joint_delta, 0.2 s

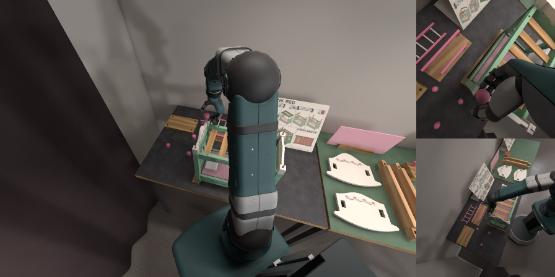R joints 17 23 99 59 119, 560 -134 341, 44 41 -80, -58 -55 -60, 40, tips 15 17 124, 22 72 126, 4 71 126. Torso joints 727. Base. Camera 9 138 895, 57 -29 -77, -45 -89 0

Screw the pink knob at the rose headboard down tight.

R514526460514181499t500502500i500500500m500500500 B500500500
